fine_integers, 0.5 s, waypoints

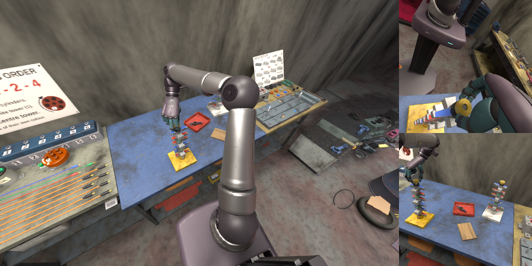R 505 70 1154, 0 0 -100, -90 43 0, 25, tips 15 26 124, 24 66 126, 6 67 125, -10 40 63, -21 40 57. Base. Head -19 48. Camera 17 128 1638, 63 -22 -75, -33 -94 0
50505,7003,115404,16796,-26538,-2,2509,1505,2623,12426,2397,6565,12564,606,6699,12515,-987,4008,6335,-2132,3950,5704,0,0,0,-3398,8428

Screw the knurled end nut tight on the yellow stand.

50489,7045,115424,-1829,-31350,-62,1009,1711,4690,11856,2263,5344,12169,606,5499,12115,-979,4009,5797,-2021,4077,5402,0,-36,2,-3382,8429
